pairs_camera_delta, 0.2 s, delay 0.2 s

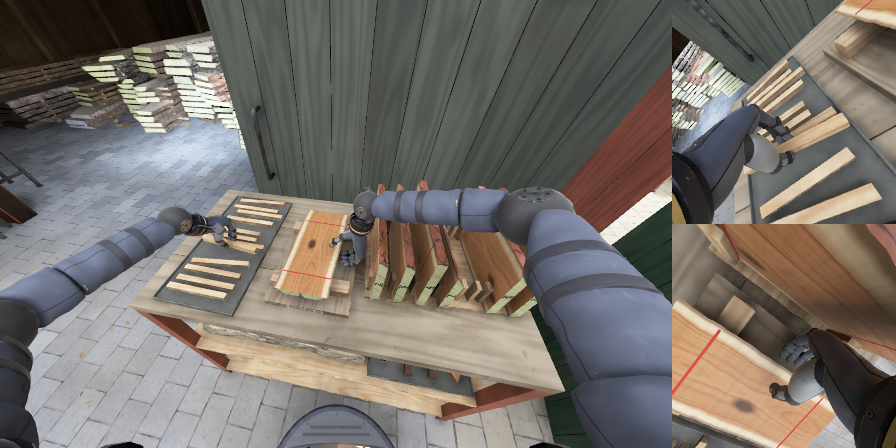R 10 84 726, -72 39 57, 67 61 43, 43, tips 15 18 124, 21 76 126, 4 76 125, -13 77 122, -27 79 109. L -367 60 767, 0 71 71, -20 69 -69, 13, tips 15 -32 125, 24 -59 126, 7 -60 125, -10 -40 60, -21 -40 55. Base. Head 0 45. Camera 1497, 0 -71 -71

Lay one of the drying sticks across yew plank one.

R: position x=+19 y=-59 z=-51 rotation rx=-4.5 ry=+11.2 rz=-12.2 grip=+1 thumb thumb_x=+0 thumb_y=-1 thumb_z=+0 index index_x=+0 index_y=+0 index_z=+0 middle middle_x=+0 middle_y=+0 middle_z=+0 ring ring_x=+0 ring_y=-1 ring_z=+0 little little_x=+0 little_y=+1 little_z=+0 | L: position x=+92 y=-39 z=-11 rotation rx=-0.5 ry=-0.3 rz=-0.4 grip=-13 thumb thumb_x=+3 thumb_y=-18 thumb_z=-6 index index_x=-2 index_y=+11 index_z=-4 middle middle_x=-1 middle_y=+7 middle_z=-3 ring ring_x=+0 ring_y=+0 ring_z=-3 little little_x=+0 little_y=-1 little_z=-3 | base forward=+0 left=+0 turn_left=+0.0
